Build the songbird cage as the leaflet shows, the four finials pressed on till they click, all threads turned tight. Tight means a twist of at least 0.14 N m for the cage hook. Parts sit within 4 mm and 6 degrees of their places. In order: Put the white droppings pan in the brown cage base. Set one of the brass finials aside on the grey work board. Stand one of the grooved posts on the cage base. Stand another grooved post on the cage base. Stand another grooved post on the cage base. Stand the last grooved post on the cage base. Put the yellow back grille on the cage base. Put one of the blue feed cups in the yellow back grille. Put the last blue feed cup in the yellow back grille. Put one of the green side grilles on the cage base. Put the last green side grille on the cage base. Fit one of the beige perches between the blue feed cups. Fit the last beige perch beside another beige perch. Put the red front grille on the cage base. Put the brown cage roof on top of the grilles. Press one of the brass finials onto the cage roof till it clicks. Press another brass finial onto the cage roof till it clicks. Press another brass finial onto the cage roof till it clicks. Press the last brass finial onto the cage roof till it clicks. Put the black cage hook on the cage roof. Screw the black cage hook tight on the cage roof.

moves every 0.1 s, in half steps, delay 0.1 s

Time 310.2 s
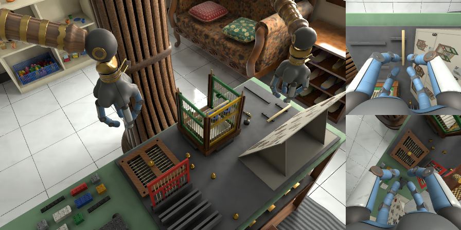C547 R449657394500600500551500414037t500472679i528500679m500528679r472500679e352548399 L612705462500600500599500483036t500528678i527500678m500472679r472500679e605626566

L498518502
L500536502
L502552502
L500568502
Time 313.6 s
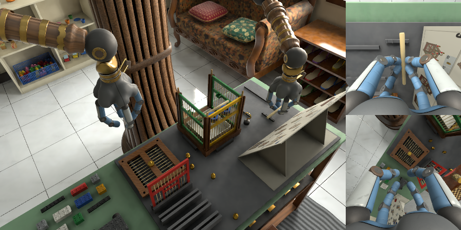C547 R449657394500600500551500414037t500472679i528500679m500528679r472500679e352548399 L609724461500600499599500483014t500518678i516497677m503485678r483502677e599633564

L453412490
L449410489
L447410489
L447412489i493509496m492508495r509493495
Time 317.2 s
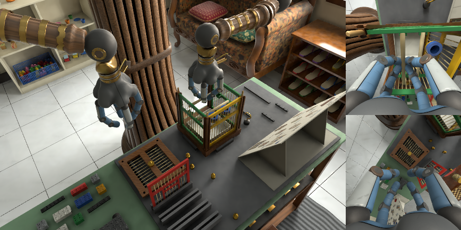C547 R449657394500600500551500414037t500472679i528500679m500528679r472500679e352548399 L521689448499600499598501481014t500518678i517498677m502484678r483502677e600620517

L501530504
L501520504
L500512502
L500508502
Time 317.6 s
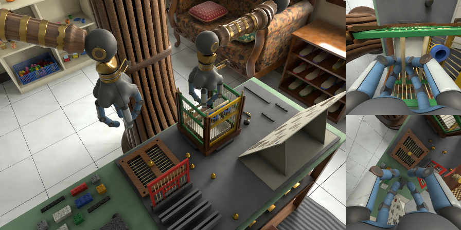C547 R449657394500600500551500414037t500472679i528500679m500528679r472500679e352548399 L521695448499600499598501481014t500518678i517498677m502484678r483502677e599623519

Lt501492496m491509495
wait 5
L501500504
hold
hold
hold
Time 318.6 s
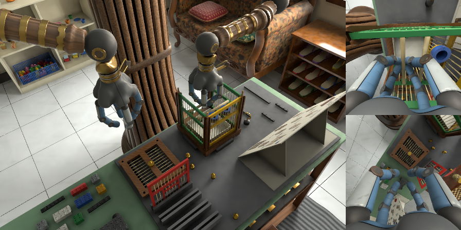C547 R449657394500600500551500414037t500472679i528500679m500528679r472500679e352548399 L521696448499600499598501481014t500518678i517498677m502484678r483502677e599623519

R507500497498496500500 Lt501496498i496504498m496504498r504496498
R514502491498490500500 Lt500501500i499500500m500501500r501500500
R527506479500482500500 Li501500500m500499500r499500500
R539510467500472500500 Lt500502500i502501500m499498500r498499500
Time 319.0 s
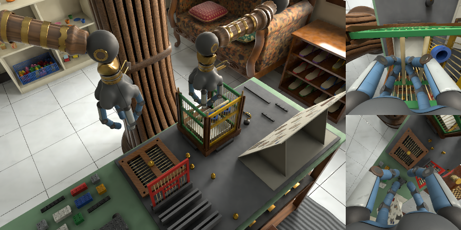C547 R451658392501600500555500417037t500472679i528500679m500528679r472500679e353548398 L521696448499600499598501481016t500519678i517497677m503484678r482503678e599623519

R553514454500462500500e563510462 Lt500502500i503501500m499497500r497499500
R561516443500456502500e572508458 Lt500503500i503501500m499497500r497499500
R566516440498452500500e571514462 L502496502t500507500i509502500m498490500r491498500
R568516441498450500500e575520465 L502490502i508502501r492498501
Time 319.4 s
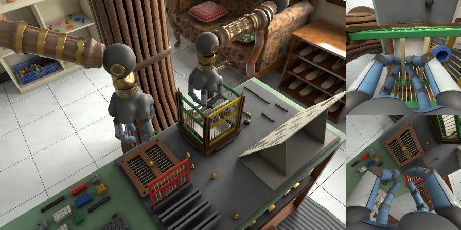C547 R463662380500600501578501437037t500472679i528500679m500528679r472500679e365550390 L521696448499600499598501481022t500522678i520497677m503481678r479502677e599623519

R565516442498452500500e572522468 L501480504m498493501r494499501
R563516444498454500500e571520472 L503470507
R553514452498460500500 L510456510500496500500t500501501i501501501
R545510462498468500500 L519446514500492500500
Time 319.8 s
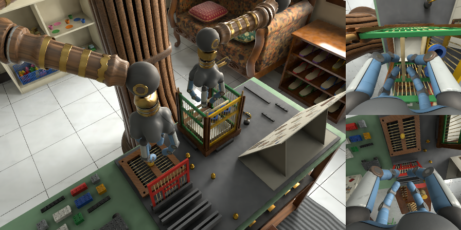C547 R477666367500600501595501469037t500472679i528500679m500528679r472500679e381554383 L522691448499600499598501481035t500528678i527499678m500472679r472500678e600622519

R530504476498478500500 L532436521500490500500
R517502487498488500500 L543430527500488500500
L554430536502484500500
R502498502 L561434539502482500500e547448540
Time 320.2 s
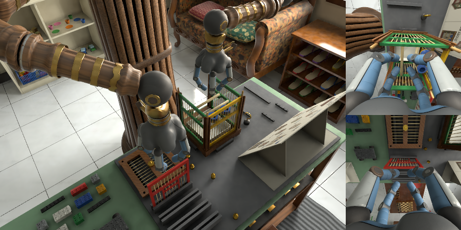C547 R483668361499600501599501484037t500472679i528500679m500528679r472500679e388557381 L530676453499600498599501490036t500528679i528500679m500472679r472500678e605618524

L566446544502480500500e554430546
L570458547502480498500e546446563
L575470552502480498500
L578478559502480500500
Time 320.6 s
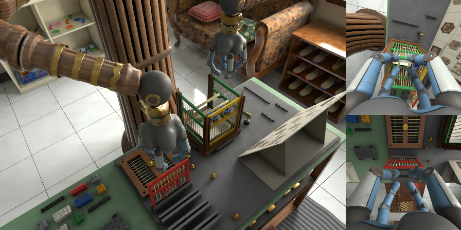C547 R483668361500600500599500483037t500472679i528500679m500528679r472500679e388557381 L545665462499600499600501505036t500528679i528500679m500472679r472500678e615606537

L579484561500480500500
L581488562502480500500
L579488561502480498500
L580488559502480498500
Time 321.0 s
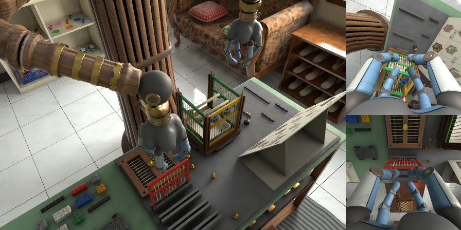C547 R483667362500600500599500483037t500472679i528500679m500528679r472500679e388557381 L563662476499600499598501521036t500528679i528500679m500472679r472501678e619603561

L580488559502478498500
L580488559500478498500
L578488557500478498500
L574486554502478500500
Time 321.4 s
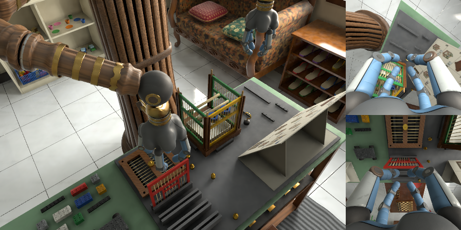C547 R483668362500600500599500483037t500472679i528500679m500528679r472500679e388557381 L581660488500600499593501537036t500528679i528500679m500472679r472500678e618599584

L564488546502480500500
L551490537500484498500
L534494525500490498500
L519496514500494498500
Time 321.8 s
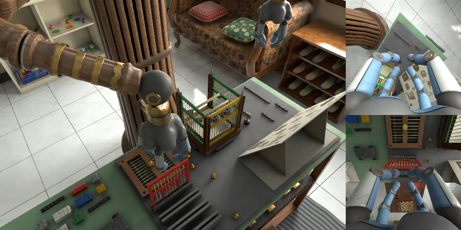C547 R483667362500600500599500483037t500472679i528500679m500528679r472500679e388557381 L594657498500600499587501549036t500528679i528500679m500472679r472501678e614596599

hold
L500498502
hold
hold
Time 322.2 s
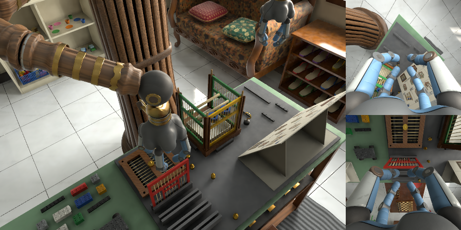C547 R483668362500600500599500483037t500472679i528500679m500528679r472500679e389557381 L596657499500600499586500551036t500528679i528500679m500472679r472501678e613595602

hold
hold
L496498501
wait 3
R498506502
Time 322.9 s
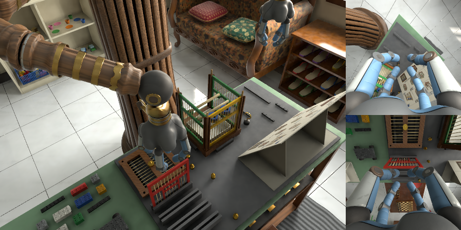C547 R483668362500600500599500483037t500472679i528500679m500528679r472500679e389557381 L596657499500600500586500551036t500528679i528500679m500472679r472501678e613595602

R498516502
R498530502e509516498
R498544502e511528498
R498556502e513540499
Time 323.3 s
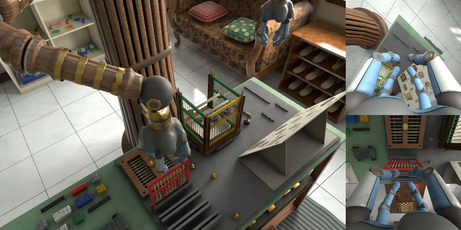C547 R483673362500600500599501483037t500472679i528500679m500528679r472500679e389559381 L596657499500600500586500551036t500528679i528500679m500472679r472501678e613595602

R498562502e513538499
R498556502e515538499
R500544500e510530500
R500532502
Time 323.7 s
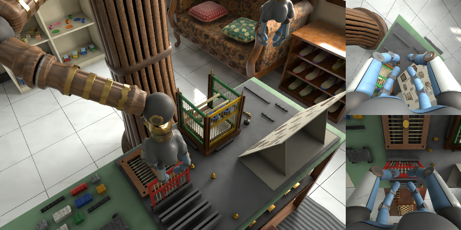C547 R483686361500600501599501483037t500472679i528500679m500528679r472500679e391567380 L596657499500600500586500551036t500528679i528500679m500472679r472501678e613595602

R498520502
R498510502
R498504502
hold
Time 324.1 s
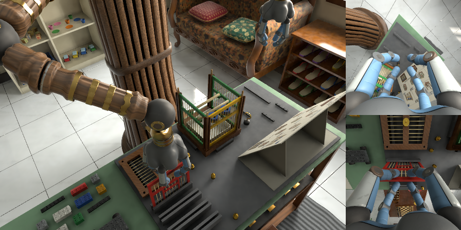C547 R483690362499600500599501483037t500472679i528500679m500528679r472500679e392571380 L596657499500600500586500551036t500528679i528500679m500472679r472501678e613595602

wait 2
Rt500502500i497500500m500498500r503500500
Rt500504500i495500500m500495500r505500500
Rt500504500i495500500r506500500
Rt500504500i495500500m500495500r506500500
Rt500504501i495500500m500495500r506500500
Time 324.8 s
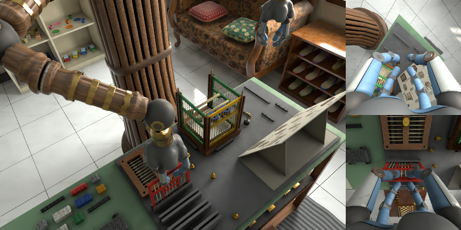C547 R483690361500600500599500483029t500476679i524500679m500524679r477500679e392571380 L596657499500600500586500551036t500528679i528500679m500472679r472501678e613595602

Rt500504500i495500500m500495500r506500499
Rt500505500i494500500m500495500r506500500
Rt500506500i494500500m500495500r506500500
Ri494500500m500495500r505500500
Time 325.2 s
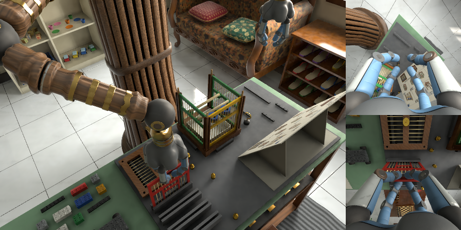C547 R483690361500600500599500483016t500482679i517500680m500518679r484500680e392571380 L596657499500600500586500551036t500528679i528500679m500472679r472501678e613595602

Rt500505500i499500499m500494500r501500499
Rt500502499i496500498m500498499r504499498
Rt500506496i490501494m501492495r511499494
Rt500510493i484501491m501486490r518499490
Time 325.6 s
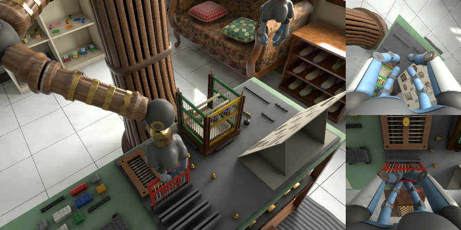C547 R483690361500600500599500483012t500484680i516499679m499516680r484501680e392571380 L596657499500600500586500551036t500528679i528500679m500472679r472501678e613595602

Rt500512493i482501489m501483489r520498488
Ri484503491
R498496502m502485491r518496490
R498492502i486504492m503485491
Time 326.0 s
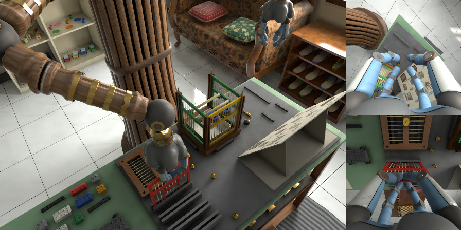C547 R483690361500600500599501483008t500486678i512498677m498514677r487502678e392571380 L596657499500600500586500551036t500528679i528500679m500472679r472501678e613595602

R500480502r518495490
R499468504
R496454507e494472499
R497440514i486506492r518494489e494464499
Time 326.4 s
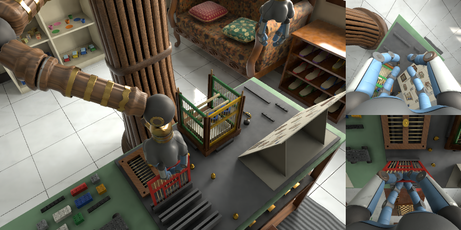C547 R483685362500600500599500483008t500486678i512498678m499514677r487502679e391569380 L596657499500600500586500551036t500528679i528500679m500472679r472501678e613595602

R499428526e490454500
R500424541500498498500e487452501
R497422553e487452503 Le503500495
R498418559e491450504
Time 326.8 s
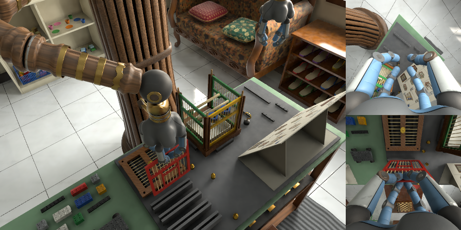C547 R483669368501600499599499484008t500486678i512498678m499514677r487502679e388558381 L596657499500600500586500551036t500528679i528500679m500472679r472501678e613595602

R501418566i486507492m503485491r518493489e493452505
R502420568e501454504
R508424571e505456503
R511428576t499511494i486508492r518492489e512456502
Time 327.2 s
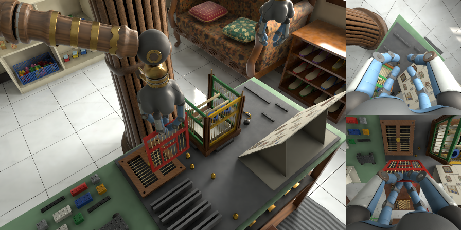C547 R484651383501600499599499484008t500486678i512498678m499514677r487502679e385546382 L596657499500600500586500551036t500528679i528500679m500472679r472501678e613595601

R514432581
R515436583
R517436583t499511494i486508492m504485492r518491489
R520436582e539460500
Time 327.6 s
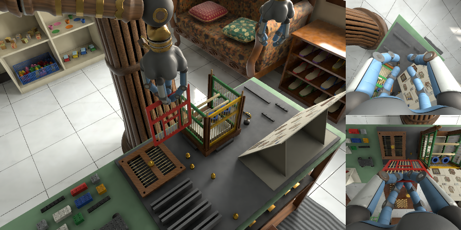C547 R487637400501600499599499484008t500486678i512498678m499514678r487502679e387537383 L596657499500600500586500551036t500528679i528500679m500472679r472501678e613595601

R521442584
R525450587t499511494i486509492m504485491r518490489
R531460588502500500500
R535470589e579478494
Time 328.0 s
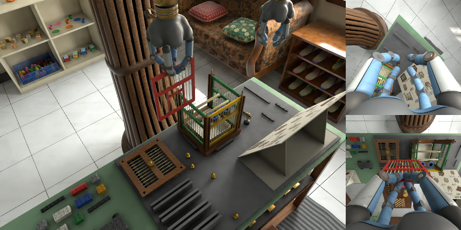C547 R493624419500600499599499484008t500486678i512498678m499514678r487502679e396528383 L596657499500600500586500551036t500528679i528500679m500472679r472501678e613595601

R538480592e591480496
R542486594t499511493i486510492m505485491r518489488e600490498
R543490597e606496502
R542490593e607496508
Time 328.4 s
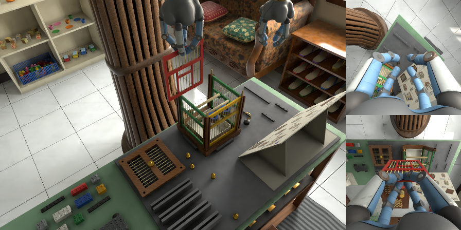C547 R503620442500600499599500484008t500486678i512498678m499514678r487502679e423523382 L596657499500600500586500551036t500528679i528500679m500472679r472501678e613595601

R538494583e596498510
R532500572e583502511
R522504554
R513506537
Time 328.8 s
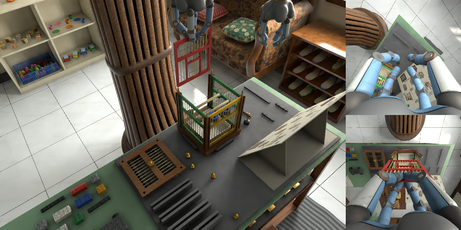C547 R511620457500600499599500484008t500486678i512498678m499514678r487502679e439522385 L596657499500600500586500551036t500528679i528500679m500472679r472501678e613595601

R504506519
R501506506t499511494m506485491
R498502502t499511494
Rt499511494
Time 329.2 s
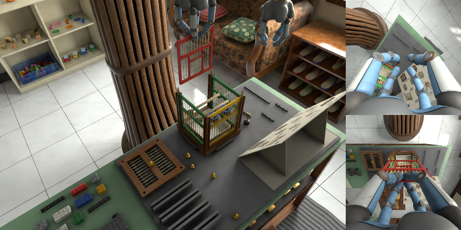C547 R512622460500600500599500484008t500486678i512498678m499514678r487502679e446523386 L596657499500600500586500550036t500528679i528500679m500472679r472501678e613595601

Rt499511494
Rt499511493
Rt499511493
Rt498511493
R494500499t498511494r518489489
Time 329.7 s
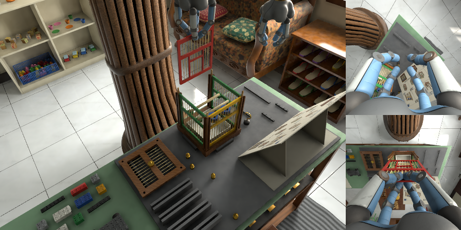C547 R513622461500600500599500484008t500486678i512498678m499514678r487502679e446523386 L596657499500600499586500551036t500528679i528500679m500472679r472501678e613595601

R492500498t498511494
Rt498511494
Rt498511493
Rt498511493m507485490
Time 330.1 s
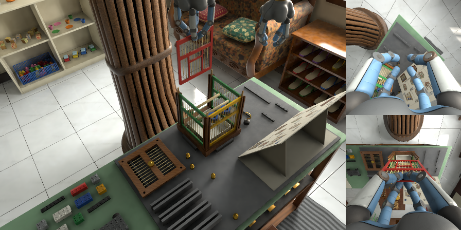C547 R512622460500600500599500484008t500486678i512498678m499514678r487502679e445524386 L596657499500600499586500551036t500528679i528500679m500472679r472501678e613595601

Rt498511493
R496502501t498511494
R496506501t498511494m507485491
R496514501t498511494
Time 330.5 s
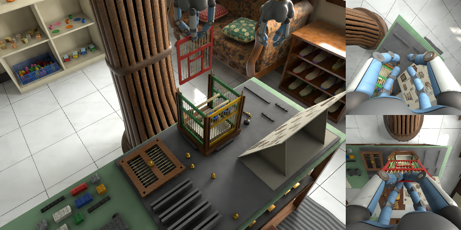C547 R512622460500600500599500484008t500486678i512498678m499514678r487502679e445524386 L596657499500600499586500551036t500528679i528500679m500472679r472501678e613595601

R496524501t498511493
R496530499t498511493
R496532499t498511493e512514500
R498528502t498511494e512512500
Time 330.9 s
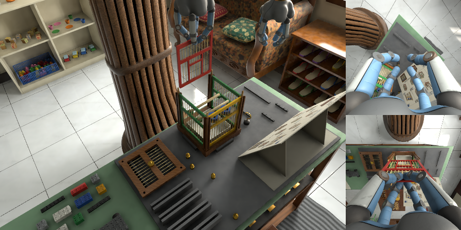C547 R512627460500600500599500484008t500486678i512498678m499514678r487502679e446527385 L596657499500600499586500551036t500528679i528500679m500472679r472501678e613595601

R497526504t498511494
R496522501t498511494
R496516499t498511493
R496508499t498511493
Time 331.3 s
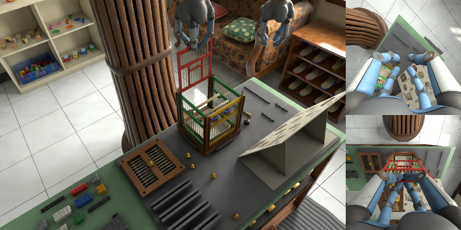C547 R512633461500600500599500484008t500486678i512498678m499514678r487502679e449530385 L596657499500600499586500551036t500528679i528500679m500472679r472501678e613595601

Rt498511493
Rt498511493
Rt498511493m508485491
Rt498511494
R496504501t498511494i486511491
R496512501t498511494
